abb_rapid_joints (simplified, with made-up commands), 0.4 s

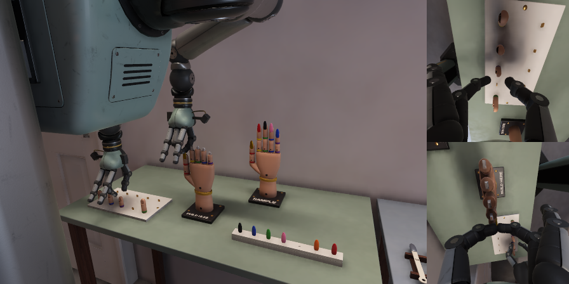R joints 98 0 -112 91 -68 13 2, 446 57 205, -10 0 -99, -99 2 10, 0, tips 0 -9 129, 23 81 144, 0 6 130, -23 84 143. L joints 83 56 -123 119 -57 -21 -32, 365 279 77, 0 0 -100, 100 -1 0, 24, tips 0 22 145, 23 -99 133, 0 -20 146, -23 -101 131. Torso joints 846. Base. Camera -251 -394 473, 86 43 -27, 43 -90 -5
T_ROB_R: MoveAbsJ [97.6,-0.1,-111.6,90.8,-68.1,13.0,1.9], v10, fine, tool0;
T_ROB_R: g_MoveTo 0.0;
T_ROB_R: Set_thumb [0.0,-9.2,128.7];
T_ROB_R: Set_index [23.0,80.8,144.2];
T_ROB_R: Set_middle [0.0,5.7,130.5];
T_ROB_R: Set_ring [-23.0,84.0,143.1];
T_ROB_L: MoveAbsJ [83.4,55.5,-122.9,119.3,-56.9,-21.2,-31.8], v10, fine, tool0;
T_ROB_L: g_MoveTo 24.5;
T_ROB_L: Set_thumb [0.0,21.9,145.1];
T_ROB_L: Set_index [23.0,-98.6,132.7];
T_ROB_L: Set_middle [0.0,-20.3,146.4];
T_ROB_L: Set_ring [-23.0,-100.9,130.8];
Set_torso [845.5];
Set_base [0.0,0.0,0.0];

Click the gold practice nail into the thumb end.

T_ROB_R: MoveAbsJ [96.3,-0.5,-112.6,89.5,-67.4,12.3,1.0], v20, fine, tool0;
T_ROB_R: Set_thumb [0.0,10.9,112.6];
T_ROB_R: Set_index [23.0,77.6,145.4];
T_ROB_R: Set_middle [0.0,-26.2,100.4];
T_ROB_R: Set_ring [-23.0,89.0,139.6];
T_ROB_L: MoveAbsJ [83.4,55.4,-122.9,119.0,-56.9,-20.9,-32.0], v10, fine, tool0;
T_ROB_L: g_MoveTo 25.0;
T_ROB_L: Set_thumb [0.0,22.4,145.2];
T_ROB_L: Set_index [23.0,-102.7,128.6];
T_ROB_L: Set_middle [0.0,-20.6,146.5];
T_ROB_L: Set_ring [-23.0,-103.2,128.5];
